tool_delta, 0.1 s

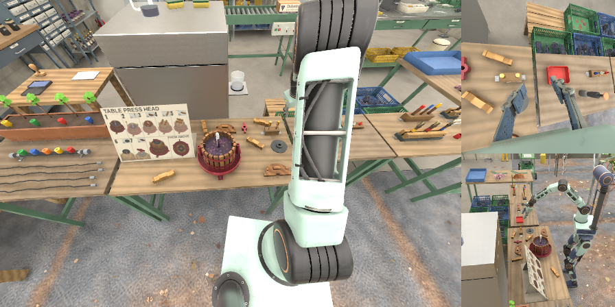R 329 541 645, 28 88 39, 89 -39 23, 63. Base. Camera 1539, 0 82 57, 100 0 0

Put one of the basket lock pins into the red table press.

R504487533518504522473
